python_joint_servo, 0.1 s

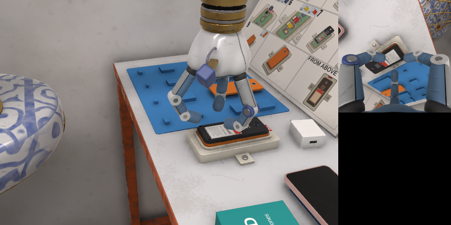R joints 23 25 4 113 -3 42 -129, 452 -146 51, -1 0 -100, -36 93 0, 43, tips 0 -30 132, 25 14 133, -26 15 133. Torso joints 451. Camera 228 -538 337, 30 80 -52, 93 -36 -1
arm.servo_j([0.410, 0.439, 0.066, 1.970, -0.046, 0.741, -2.256])
arm.gripper.move(0.043)
arm.move_thumb(0.000, -0.030, 0.132)
arm.move_index(0.025, 0.014, 0.133)
arm.move_middle(-0.026, 0.015, 0.133)
torso.move(0.451)

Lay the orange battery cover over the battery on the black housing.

arm.servo_j([0.407, 0.438, 0.066, 1.966, -0.046, 0.746, -2.251])
arm.gripper.move(0.045)
arm.move_thumb(0.000, -0.032, 0.133)
arm.move_index(0.028, 0.016, 0.134)
arm.move_middle(-0.028, 0.016, 0.134)
